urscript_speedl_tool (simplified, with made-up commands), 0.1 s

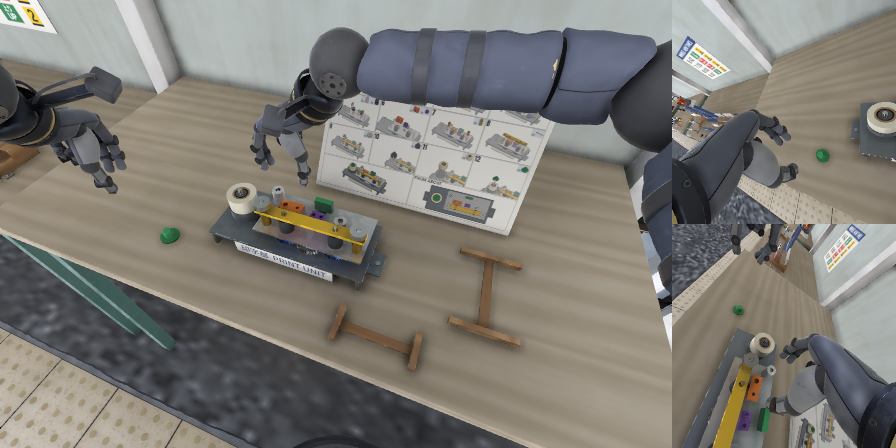R -90 365 421, 0 100 0, -82 0 57, 64, tips 15 7 125, 24 86 126, 7 86 125, -10 40 66, -21 39 59. L -346 334 377, 0 100 0, 31 0 -95, 37, tips 15 -21 124, 24 -72 125, 6 -73 125, -10 -40 66, -21 -39 60. Base. Head 0 50. Camera 1375, -1 77 64, 100 1 0

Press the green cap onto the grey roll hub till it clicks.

right: speedl(in_tool([-0.113, -0.190, -0.050, -0.01, -0.03, 0.71]), a=5)
right: rq_move(87)
right: set_thumb([0.000, 0.000, 0.000])
right: set_index([0.000, 0.000, 0.000])
right: set_middle([0.000, 0.000, 0.000])
right: set_ring([0.000, 0.000, 0.000])
right: set_little([0.000, 0.000, 0.000])
left: speedl(in_tool([0.039, -0.044, 0.205, 0.03, 0.01, -0.34]), a=5)
left: rq_move(159)
left: set_thumb([0.000, 0.000, 0.000])
left: set_index([0.000, 0.000, 0.000])
left: set_middle([0.000, 0.000, 0.000])
left: set_ring([0.000, 0.000, 0.000])
left: set_little([0.000, 0.000, 0.000])
set_base([-0.003, 0.000, 0.01])
set_head([0.00, 0.00])
